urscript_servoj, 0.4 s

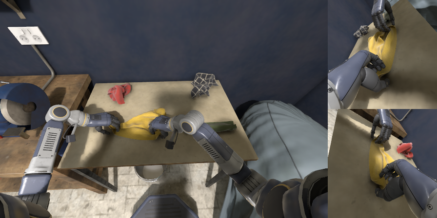R joints 40 27 -74 106 38 -68 -13, 428 9 832, 7 11 -99, 55 82 13, 34, tips 15 22 124, 21 71 125, 4 71 125, -12 72 122, -28 74 109. L joints 65 40 -62 83 80 -86 -71, 465 239 820, 5 -17 -98, -31 94 -18, 32, tips 15 -23 124, 21 -71 125, 4 -70 125, -12 -71 122, -28 -73 109. Torso joints 546. Base. Head -3 50. Camera 110 -3 1403, 64 -4 -77, -5 -100 0
servoj([0.6993, 0.4771, -1.2920, 1.8500, 0.6665, -1.1865, -0.2289]) # right
rq_move(164) # right
set_thumb([0.015, 0.022, 0.124]) # right
set_index([0.021, 0.071, 0.125]) # right
set_middle([0.004, 0.071, 0.125]) # right
set_ring([-0.012, 0.072, 0.122]) # right
set_little([-0.028, 0.074, 0.109]) # right
servoj([1.1409, 0.6921, -1.0792, 1.4403, 1.3987, -1.5094, -1.2374]) # left
rq_move(169) # left
set_thumb([0.015, -0.023, 0.124]) # left
set_index([0.021, -0.071, 0.125]) # left
set_middle([0.004, -0.070, 0.125]) # left
set_ring([-0.012, -0.071, 0.122]) # left
set_little([-0.028, -0.073, 0.109]) # left
set_torso([0.546])
set_base([0.000, 0.000, 0.0000])
set_head([-0.0543, 0.8716])

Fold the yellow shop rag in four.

servoj([0.6998, 0.4810, -1.2884, 1.8397, 0.6747, -1.1811, -0.2377]) # right
rq_move(191) # right
set_thumb([0.015, 0.027, 0.124]) # right
set_index([0.021, 0.065, 0.125]) # right
set_middle([0.004, 0.064, 0.125]) # right
set_ring([-0.012, 0.064, 0.122]) # right
set_little([-0.028, 0.066, 0.109]) # right
servoj([1.1349, 0.6909, -1.0792, 1.4371, 1.3965, -1.5042, -1.2369]) # left
rq_move(195) # left
set_thumb([0.015, -0.028, 0.124]) # left
set_index([0.021, -0.064, 0.125]) # left
set_middle([0.004, -0.064, 0.125]) # left
set_ring([-0.012, -0.064, 0.122]) # left
set_little([-0.028, -0.066, 0.109]) # left
